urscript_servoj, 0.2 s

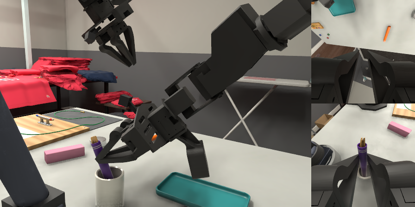R joints 70 13 115 71 31 83, 135 15 91, -25 71 -65, 95 33 0, 14. L joints 64 -3 98 -17 50 56, 299 78 245, 45 -42 -79, 33 90 -29, 16. Camera -141 -219 256, 87 45 -20, 47 -88 3
servoj([1.2147, 0.2227, 2.0043, 1.2466, 0.5341, 1.4498]) # right
rq_move(201) # right
servoj([1.1237, -0.0608, 1.7167, -0.2944, 0.8802, 0.9746]) # left
rq_move(194) # left

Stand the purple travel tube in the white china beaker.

servoj([1.2146, 0.2237, 2.0047, 1.2489, 0.5340, 1.4475]) # right
rq_move(133) # right
rq_move(195) # left
